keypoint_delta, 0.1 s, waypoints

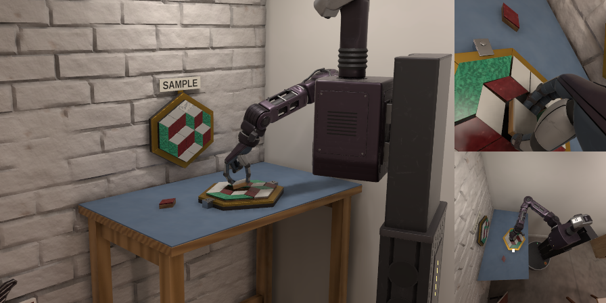R 38 440 1614, 23 97 -8, -93 25 28, 32, tips 13 16 105, 20 61 105, 5 61 105, -9 35 50, -18 34 45. Base. Camera 494, 0 21 98, 100 0 0

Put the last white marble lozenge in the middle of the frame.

R500512498487504508514497501t500506499i500498500m500497499r501499501l500500500 B500500500
